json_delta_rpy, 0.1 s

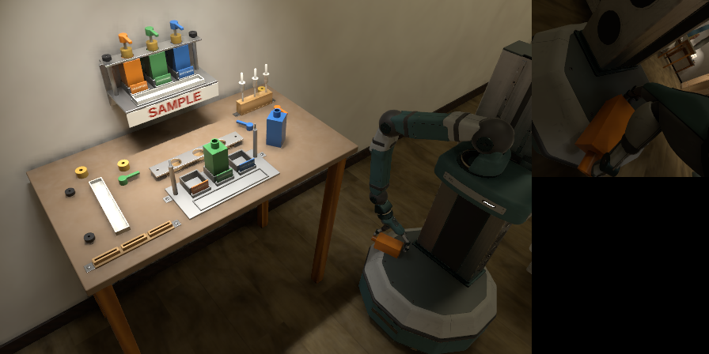R 77 -189 303, 17 2 -99, -34 94 -4, 96, tips 15 -23 117, 21 117 117, 4 117 119. Base. Camera 1219 369 1720, -46 -58 -67, -79 61 2

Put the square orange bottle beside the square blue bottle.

{}
